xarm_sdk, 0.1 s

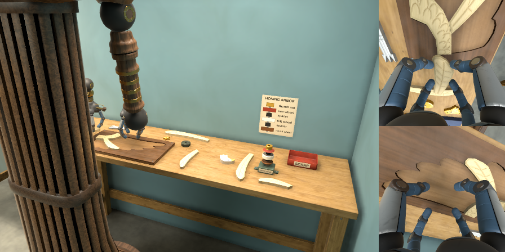R 504 16 943, -1 0 -100, 42 91 0, 88, tips 0 -54 178, 54 0 179, 0 54 179, -54 0 179. L 490 310 944, 6 6 -100, -68 -73 -8, 61, tips 0 40 179, 40 -1 179, 1 -40 178, -41 0 179. Base. Camera -870 -900 1664, 86 34 -38, 37 -93 0
right.set_servo_cartesian([504.3, 15.6, 942.7, -179.9, -0.3, 155.1])
right.set_gripper_position(383)
right.move_thumb(0.0, -53.9, 178.4)
right.move_index(53.7, 0.4, 178.8)
right.move_middle(0.2, 53.8, 179.0)
right.move_ring(-53.9, -0.4, 178.9)
left.set_servo_cartesian([489.7, 309.7, 943.6, -175.5, -0.1, -42.9])
left.set_gripper_position(263)
left.move_thumb(0.0, 40.4, 178.5)
left.move_index(39.6, -1.1, 178.5)
left.move_middle(1.2, -39.7, 178.4)
left.move_ring(-41.3, 0.2, 178.6)
base.move(0.0, 0.0, 0.0)

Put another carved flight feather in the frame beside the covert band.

right.set_servo_cartesian([539.9, -19.2, 941.9, -179.6, -0.2, 138.3])
right.set_gripper_position(382)
right.move_thumb(0.0, -54.0, 178.4)
right.move_index(53.1, 0.4, 178.8)
right.move_middle(0.2, 53.1, 178.9)
right.move_ring(-53.3, -0.4, 178.9)
left.set_servo_cartesian([460.2, 282.9, 944.0, -174.8, 1.1, -59.9])
left.set_gripper_position(198)
left.move_thumb(0.0, 34.6, 176.5)
left.move_index(35.5, 3.9, 177.4)
left.move_middle(-4.7, -35.5, 177.1)
left.move_ring(-33.3, -1.8, 175.7)
base.move(0.0, 0.1, 0.0)
